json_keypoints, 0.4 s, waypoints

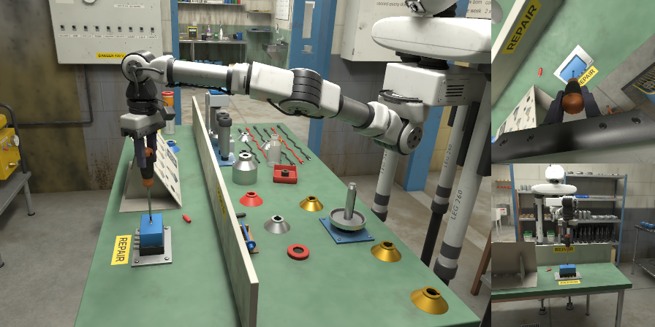R 913 -61 253, 0 0 -100, 65 76 0, 31. Base. Camera 952 825 608, -29 -88 -38, -95 30 3
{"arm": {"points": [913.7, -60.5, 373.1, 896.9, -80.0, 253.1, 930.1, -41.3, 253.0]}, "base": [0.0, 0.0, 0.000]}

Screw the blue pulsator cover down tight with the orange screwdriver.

{"arm": {"points": [914.1, -58.7, 369.1, 893.5, -60.2, 249.0, 934.7, -57.3, 249.1]}, "base": [-0.5, -0.1, 0.000]}
